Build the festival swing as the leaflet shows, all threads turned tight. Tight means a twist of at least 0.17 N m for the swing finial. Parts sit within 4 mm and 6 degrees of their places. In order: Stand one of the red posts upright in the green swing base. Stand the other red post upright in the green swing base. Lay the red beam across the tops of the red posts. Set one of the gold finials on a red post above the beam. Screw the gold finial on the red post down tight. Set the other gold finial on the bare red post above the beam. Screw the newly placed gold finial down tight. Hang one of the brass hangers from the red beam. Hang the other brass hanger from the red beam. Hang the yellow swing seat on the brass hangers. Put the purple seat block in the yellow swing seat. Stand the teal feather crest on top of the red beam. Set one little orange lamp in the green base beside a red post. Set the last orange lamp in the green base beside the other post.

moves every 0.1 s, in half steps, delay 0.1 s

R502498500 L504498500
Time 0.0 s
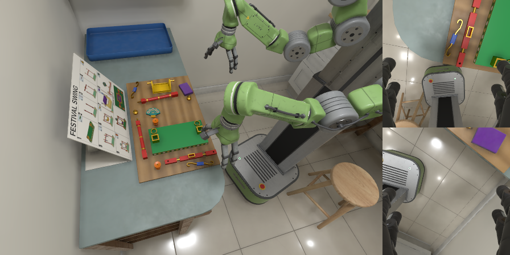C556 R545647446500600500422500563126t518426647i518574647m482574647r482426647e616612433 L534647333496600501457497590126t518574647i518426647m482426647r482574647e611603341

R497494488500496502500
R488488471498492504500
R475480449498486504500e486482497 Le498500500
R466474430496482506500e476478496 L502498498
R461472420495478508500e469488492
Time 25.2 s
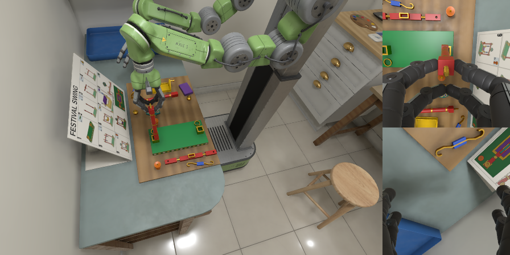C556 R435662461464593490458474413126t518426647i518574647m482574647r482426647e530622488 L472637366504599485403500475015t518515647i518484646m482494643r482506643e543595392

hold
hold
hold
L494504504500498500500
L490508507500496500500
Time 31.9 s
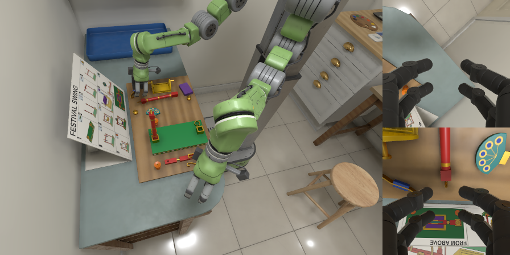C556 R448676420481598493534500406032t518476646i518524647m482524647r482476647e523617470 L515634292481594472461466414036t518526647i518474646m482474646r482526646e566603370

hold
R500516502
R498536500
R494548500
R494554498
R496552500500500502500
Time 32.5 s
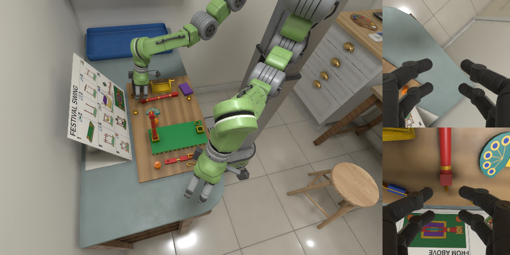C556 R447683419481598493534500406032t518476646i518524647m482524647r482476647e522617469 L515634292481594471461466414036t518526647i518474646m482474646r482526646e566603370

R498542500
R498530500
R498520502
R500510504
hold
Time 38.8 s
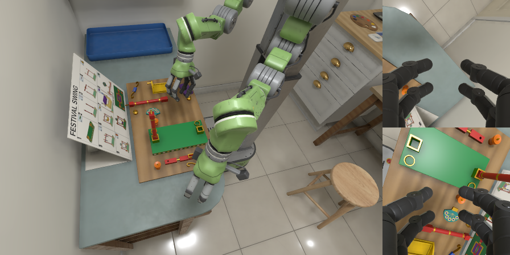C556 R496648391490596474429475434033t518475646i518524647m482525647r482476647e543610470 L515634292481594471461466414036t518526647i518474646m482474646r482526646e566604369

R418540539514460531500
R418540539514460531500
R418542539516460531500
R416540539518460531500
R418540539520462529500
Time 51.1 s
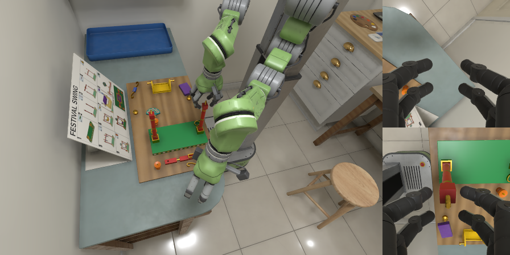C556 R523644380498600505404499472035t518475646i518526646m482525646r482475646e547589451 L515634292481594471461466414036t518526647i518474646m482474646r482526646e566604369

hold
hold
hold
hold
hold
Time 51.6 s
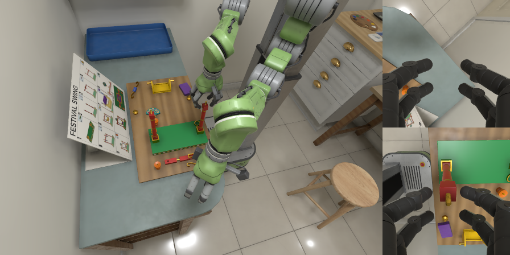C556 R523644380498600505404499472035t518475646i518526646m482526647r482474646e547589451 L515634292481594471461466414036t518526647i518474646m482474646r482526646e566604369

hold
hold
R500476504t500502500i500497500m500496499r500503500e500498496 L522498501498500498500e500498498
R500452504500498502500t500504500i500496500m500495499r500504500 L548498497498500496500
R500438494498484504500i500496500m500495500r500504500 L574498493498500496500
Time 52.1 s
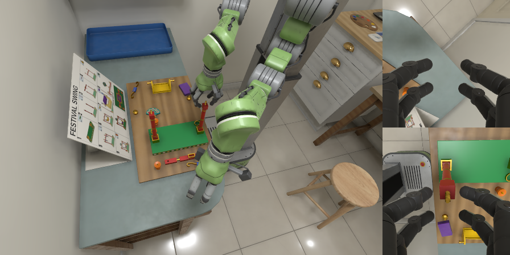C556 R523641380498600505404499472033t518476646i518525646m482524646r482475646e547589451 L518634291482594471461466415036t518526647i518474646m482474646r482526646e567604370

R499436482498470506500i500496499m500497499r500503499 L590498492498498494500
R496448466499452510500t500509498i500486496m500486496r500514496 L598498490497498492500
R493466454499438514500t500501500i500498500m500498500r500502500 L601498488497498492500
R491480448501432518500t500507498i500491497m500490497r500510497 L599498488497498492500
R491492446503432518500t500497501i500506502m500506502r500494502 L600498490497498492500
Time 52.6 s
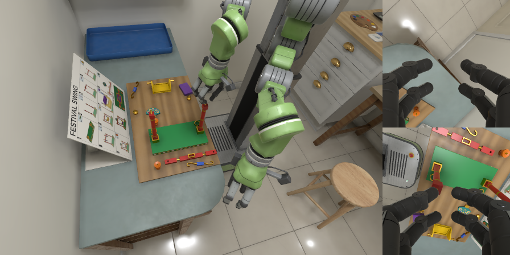C556 R521628371487599501424491436017t518482645i518516645m482515645r482484645e547584445 L543634288488594469460466415036t518526647i518474646m482474646r482526646e575607373

R493508448505432520500i500505502m500506502r500495502 L598498490497498492500
R493526448505432520500 L592498492497498492500
R493546448507434522500t500498501 L574498493498500494500
R493560448509434521500 L552500497498500494500
R493572448511436521500 L526498498
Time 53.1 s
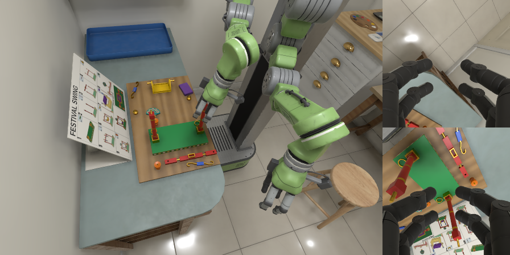C556 R518635356471596495480489403024t518480646i518520646m482520646r482480647e549589435 L567634285493594467459467415036t518526647i518474646m482474646r482526646e582608375

R493576452513440521500 L508498501
R494564462511450519500
R496546474507464514500
R501524490503482508500
R502508500
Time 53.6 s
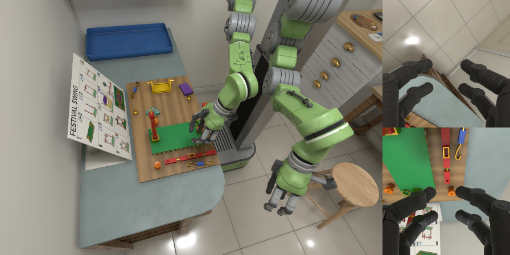C556 R516651345460591490525500403024t518479647i518520647m482520647r482480647e551594428 L569634285495594466458467415036t518526647i518474646m482474646r482526646e583609375

hold
hold
hold
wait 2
L500498504
hold
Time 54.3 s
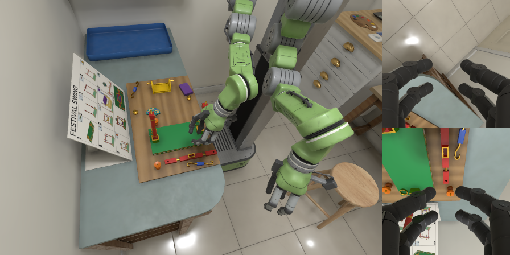C556 R516651344459591489526500403024t518479647i518520647m482520647r482480647e552595428 L568634285495594466458467415036t518526647i518474646m482474646r482526646e583609375

hold
hold
R502502504 L502502502
R502514504e500516498 L502514502e500518496
R502530502e500534496 L502530504e500536496
R500542502e500546496 L500542504e500548496
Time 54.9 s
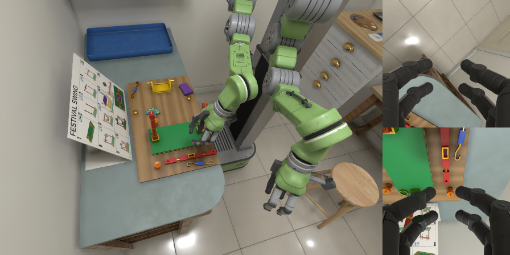C556 R516653345459591489526500403024t518479647i518520647m482520647r482480647e552596428 L568635285495594466458467415036t518526647i518474646m482474646r482526646e583610375

R500548502e500550498 L500550502e500552496
R502556504e500550498 L500556502e500554498
R502556504e500548498 L502554502e500552500
R502550502e500544498 L502550504e500548500
R500540502e500542498 L502540504e500544498
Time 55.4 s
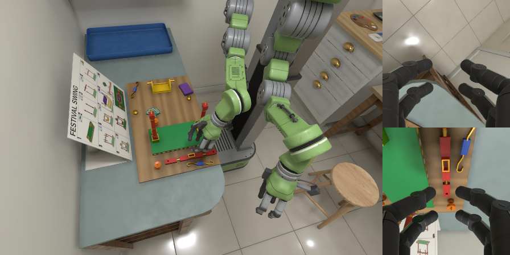C556 R516667345460591489526500403024t518479647i518520647m482520647r482480647e552610428 L568650285495594466458467415036t518526647i518474646m482474646r482526646e583624375

R500526504e500536498 L502526502e500536494
R502510504e500520498 L502510502
hold
R502498502 L500498504
hold
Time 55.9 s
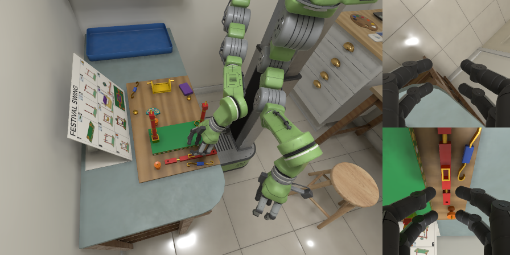C556 R516674345459591489526500403024t518479647i518520647m482520647r482480647e552618428 L568656285495594466458467415036t518526647i518474646m482474646r482526646e583632375

hold
R496516502
R490534501
R484546499500498502500
R484550499
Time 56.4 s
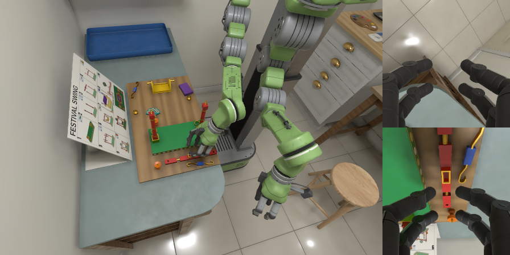C556 R515678344459591489525500403024t518479647i518520647m482520647r482480647e551618428 L568657285495594466458467415036t518526647i518474646m482474646r482526646e583632375

R486548501
R488540501
R490530501
R494520500
R498508502
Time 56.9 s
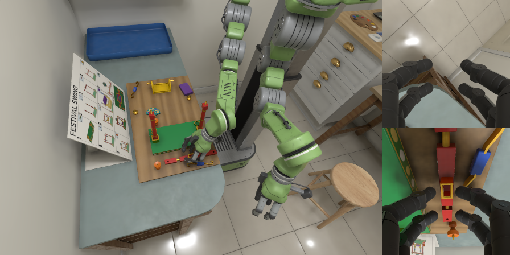C556 R511690343459590489526500404024t518479647i518520647m482520647r482480647e549617425 L568657285495594466458467415036t518526647i518474646m482474646r482526646e583632375

hold
R502498504
hold
Rt500503500i500497500m500497500r500503500
Rt500505500i500495500m500495500r500505500
Rt500505500i500495500r500505500
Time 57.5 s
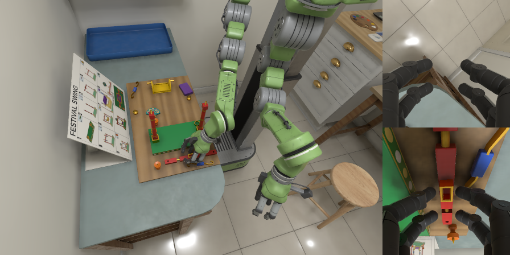C556 R511691343459590489526500404023t518480647i518520647m482520647r482480647e549617425 L568657285495594466458467415036t518526647i518474646m482474646r482526646e583632375

Rt500505500i500495500m500495500r500505500
Rt500505500i500495500m500495500r500505500
Rt500501500i500499500m500495500r500505500
Rm500495500r500505500
Ri500500499m500495500r500505500
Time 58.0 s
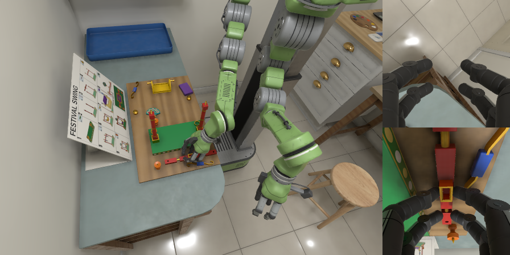C556 R511691343459590489526500404013t518486647i518515647m482512647r482488647e549617425 L568657285495594466458467415036t518526647i518474646m482474646r482526646e583632375

Rm500495500r500505500
Rm500495500r500505500
Rt500506498i500493498m500495497r500505497
Rt500512495i500483493m500486492r500514492
Rt500518491i500474488m500478486r500523486
Rt500518491i500474487m500477486r500523486
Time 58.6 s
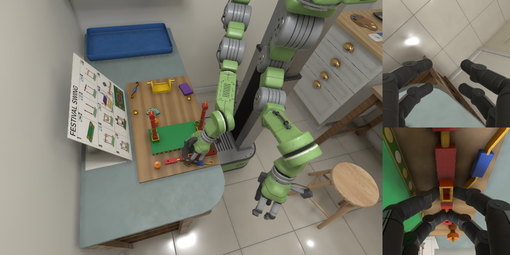C556 R511691343459590489526500404011t518487647i518514646m482506646r482494646e549617425 L568657285495594466458467415036t518526647i518474646m482474646r482526646e583632375

Rm500478487
hold
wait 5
R502476504
R502452504
R500428506
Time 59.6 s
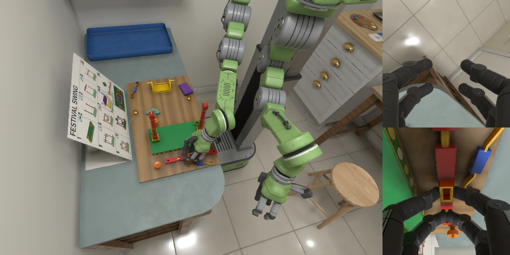C556 R511688343459590489527500404010t518488646i518514646m482505645r482495645e549617425 L568657285495594466458467415036t518526647i518474646m482474646r482526646e583632375

R499408508
R491396519
R480396529
R474398538
R472398540502500500500
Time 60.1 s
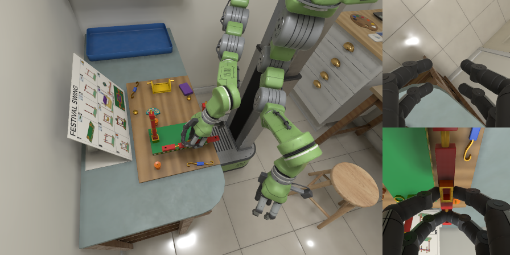C556 R508663347459590488527499404010t518488646i518514646m482505645r482495645e548616430 L568657285495594466458467415036t518526647i518474646m482474646r482526646e583632375

R471398542
R471400542
R471400542500500500500
R474406540e484466503
R478424531502500500500e486472499
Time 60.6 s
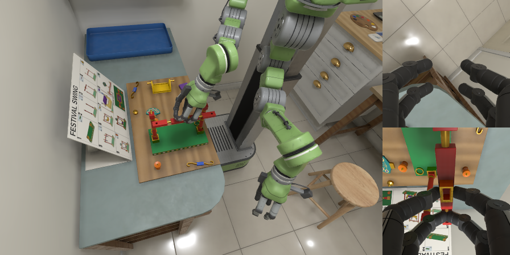C556 R500636358459590487528499404010t518488646i518514646m482505645r482495645e544610434 L568657285495594466458467415036t518526647i518474646m482474646r482526646e583632375

R485444523
R493470512
R498490506
hold
hold
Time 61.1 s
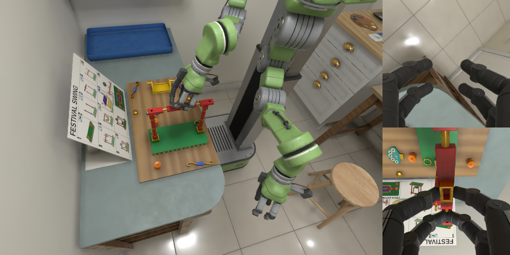C556 R497626362459591488528500404010t518488646i518514646m482505645r482495645e542605435 L568657285495594466458467415036t518526647i518474646m482474646r482526646e583632375

R497506520
R494514536498500498500
R494518534
R496518524
R499516512
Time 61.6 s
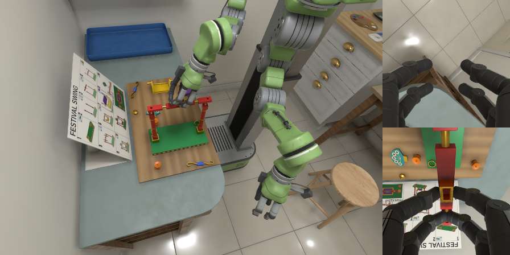C556 R495629367460591487528499404010t518488646i518514646m482505645r482495645e542609439 L568656285495594466458467415036t518526647i518474646m482474646r482526646e583632375

R500514504
R502510502
hold
hold
hold
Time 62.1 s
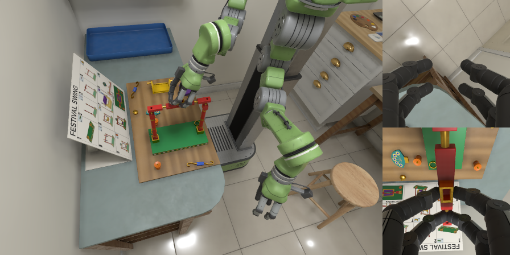C556 R495631368460591487528499404010t518488646i518514646m482505645r482495645e542611440 L568657285495594466458467415036t518526647i518474646m482474646r482526646e583632375

R500498502
R502486500
R505478490
R509476479
R510484475500498500500
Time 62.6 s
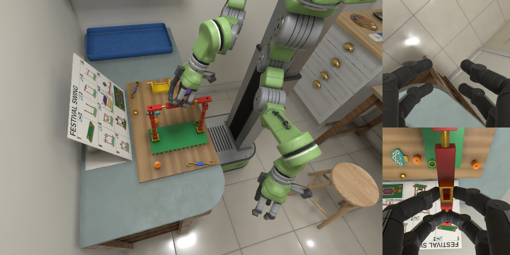C556 R496628366460591488528499404010t518488646i518514646m482505645r482495645e542609439 L568657285495594466458467415036t518526647i518474646m482474646r482526646e583632375

R510490475
R507494486
hold
hold
hold
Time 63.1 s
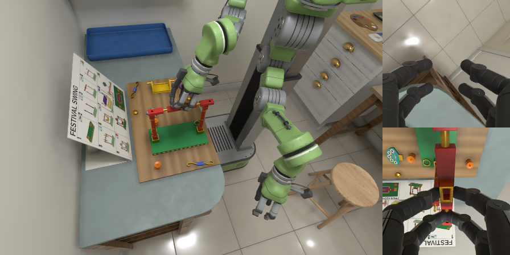C556 R497626361460591488528499404010t518488646i518514646m482505645r482495645e542605435 L568657285495594466458467415036t518526647i518474646m482474646r482526646e583632375

R499504516
R494508528498500498500
R492510533498502498500
R492512533
R497514520
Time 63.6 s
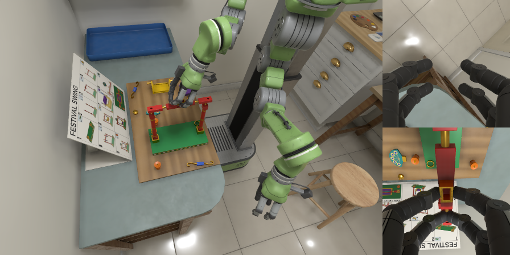C556 R495629366461591487528498404010t518488646i518514646m482505645r482495645e541608439 L568657285495594466458467415036t518526647i518474646m482474646r482526646e583632375

R501512508
R502512502
R502510502
hold
R502500504
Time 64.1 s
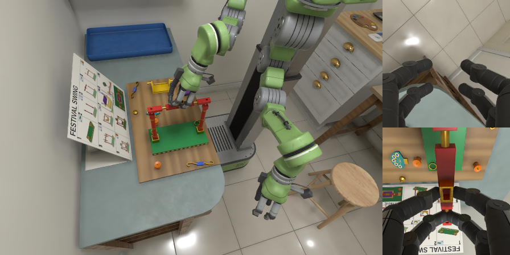C556 R495632368461591487528498404010t518488646i518514646m482505645r482495645e541611441 L568657285495594466458467415036t518526647i518474646m482474646r482526646e583632375

hold
hold
R502506502
R502512502
R502514502502500500500
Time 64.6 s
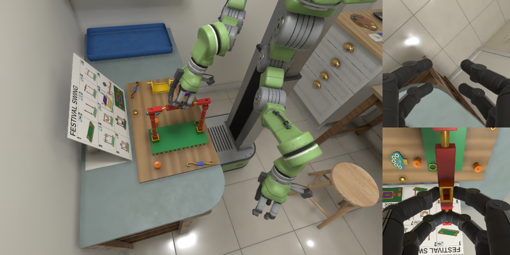C556 R495633368461591487528498404010t518488646i518514646m482505645r482495645e542612441 L568657285495594466458467415036t518526647i518474646m482474646r482526646e583632375

R502514502
hold
hold
hold
Rt500513495i500480491m500483491r500517491
Rt500504498i500493497m500494497r500506497
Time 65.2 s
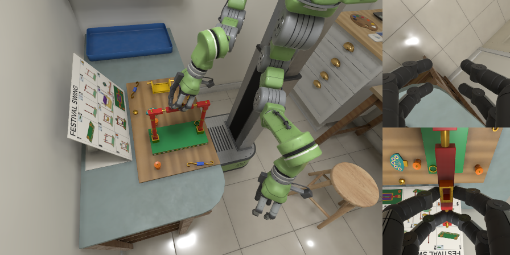C556 R495636368461591488528499404010t518488646i518514646m482505645r482495645e542613441 L568657285495594466458467415036t518526647i518474646m482474646r482526646e583632375

Rt500499500i500501500m500501500r500499500
Ri500501500m500501500r500499500
Rt500499500i500502500m500501500r500499500
Rt500498500i500502500m500502500r500498500
Rt500494500i500505500m500507500r500493500
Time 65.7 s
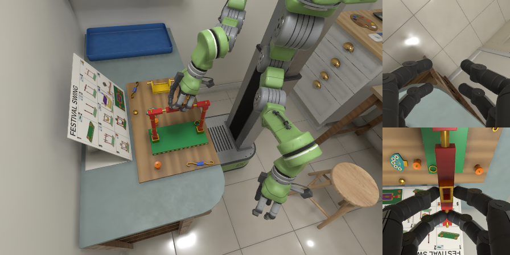C556 R495636368461591488528499404015t518485646i518516646m482508646r482493646e542613441 L568657285495594466458467415036t518526647i518474646m482474646r482526646e583632375

Rt500491500i500508500m500513501r500486501
Rt500494500i500506500m500513501r500487501
Ri500503500
Rr500496500
Rr500498500
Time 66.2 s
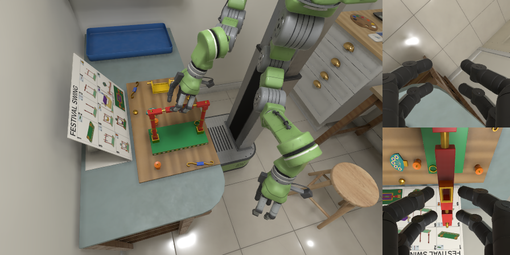C556 R495636368461591488528499404030t518477646i518523646m482522646r482479647e542613441 L568657285495594466458467415036t518526647i518474646m482474646r482526646e583632375

Rm500501500
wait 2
R504480504t500497500i500503500m500503500r500497500
R508462505
R512456505r500497500
R510460505
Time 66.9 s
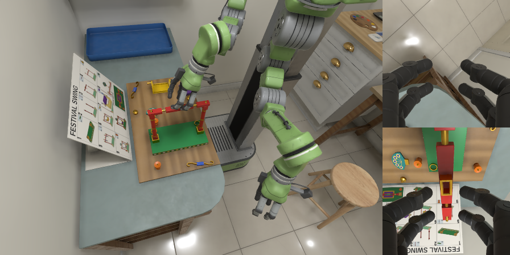C556 R496631368461591488528499404035t518475646i518526646m482525647r482475647e542611441 L568657285495594466458467415036t518526647i518474646m482474646r482526646e583632375

R506476504
hold
R500498504
hold
hold
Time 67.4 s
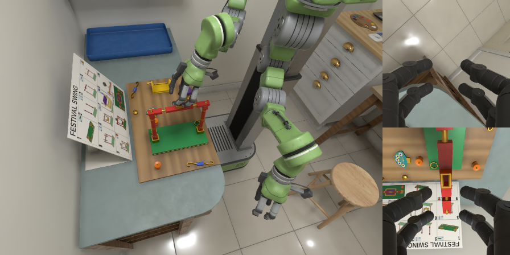C556 R497627368461591488528499404036t518474646i518526646m482526647r482474647e542607440 L568657285495594466458467415036t518526647i518474646m482474646r482526646e583632375

R502488504e498496496 L502490502e500492498
R502474502e498482496 L502474502e500478498
R502460502e498464496 L502460504e500466496
R502454504e500456498 L502450504e500458496
R502454504e500456498 L502452504e500456496
